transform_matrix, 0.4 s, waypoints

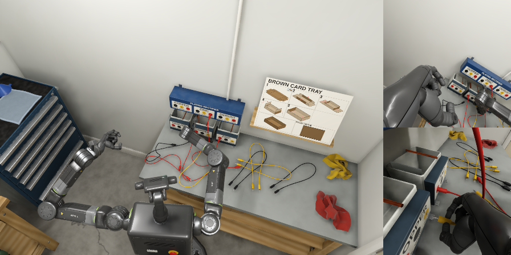R 664 -183 42, 44 -9 -89, -32 -94 -7, 1, tips 18 35 106, 20 56 108, 7 45 62, -10 43 55, -22 42 50. L 422 256 372, 31 -85 -43, -94 -34 0, 24, tips 17 -20 106, 16 -75 108, 6 -43 74, -10 -40 66, -21 -39 60. Base. Camera -370 -179 1602, 59 5 -81, 7 -100 -1
right matrix: 0.835 -0.325 0.445 0.664 -0.321 -0.943 -0.086 -0.183 0.447 -0.071 -0.892 0.042; gripper: 0.001; thumb: 0.018 0.035 0.106; index: 0.020 0.056 0.108; middle: 0.007 0.045 0.062; ring: -0.010 0.043 0.055; little: -0.022 0.042 0.050
left matrix: 0.147 -0.940 0.309 0.422 -0.403 -0.342 -0.849 0.256 0.904 0.000 -0.429 0.372; gripper: 0.024; thumb: 0.017 -0.020 0.106; index: 0.016 -0.075 0.108; middle: 0.006 -0.043 0.074; ring: -0.010 -0.040 0.066; little: -0.021 -0.039 0.060
base: 0.000 0.000 0.000

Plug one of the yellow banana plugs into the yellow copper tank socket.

right matrix: 0.837 -0.327 0.439 0.664 -0.324 -0.942 -0.086 -0.187 0.441 -0.070 -0.895 0.039; gripper: 0.000; thumb: 0.019 0.043 0.102; index: 0.021 0.048 0.103; ring: -0.010 0.044 0.055
left matrix: 0.146 -0.940 0.309 0.422 -0.402 -0.342 -0.849 0.256 0.904 0.000 -0.428 0.372; index: 0.017 -0.074 0.107; ring: -0.010 -0.040 0.065; little: -0.021 -0.039 0.059
